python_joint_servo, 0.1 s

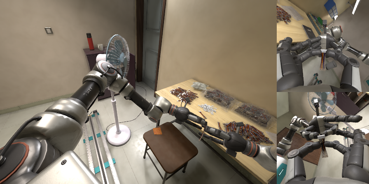R joints 52 37 -58 97 141 -42 65, 581 -3 950, 0 100 0, 62 0 -78, 7, tips 0 -14 129, 23 87 141, 0 11 131, -23 87 141. L joints 98 34 -134 104 59 37 157, 598 -1 963, 9 -99 -10, -69 -14 71, 10, tips 0 17 130, 23 -86 140, 0 -11 131, -23 -87 141. Torso joints 635. Base. Camera 122 52 1385, 67 49 -55, 59 -81 0
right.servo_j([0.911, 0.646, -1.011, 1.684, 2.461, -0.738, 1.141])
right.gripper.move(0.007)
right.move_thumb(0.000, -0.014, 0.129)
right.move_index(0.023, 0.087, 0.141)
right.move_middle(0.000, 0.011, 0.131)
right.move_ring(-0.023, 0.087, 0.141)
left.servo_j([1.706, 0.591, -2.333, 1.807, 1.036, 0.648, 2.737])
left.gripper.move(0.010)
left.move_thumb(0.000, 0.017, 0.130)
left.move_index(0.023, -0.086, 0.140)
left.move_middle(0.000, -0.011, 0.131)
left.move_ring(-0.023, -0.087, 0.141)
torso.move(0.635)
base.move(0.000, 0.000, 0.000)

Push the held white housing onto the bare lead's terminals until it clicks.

right.gripper.move(0.000)
right.move_thumb(0.000, -0.012, 0.127)
right.move_index(0.023, 0.087, 0.140)
right.move_middle(0.000, 0.007, 0.129)
right.move_ring(-0.023, 0.087, 0.140)
left.servo_j([1.704, 0.592, -2.332, 1.808, 1.036, 0.648, 2.736])
left.gripper.move(0.000)
left.move_thumb(0.000, 0.015, 0.129)
left.move_middle(0.000, -0.005, 0.128)
left.move_ring(-0.023, -0.086, 0.141)
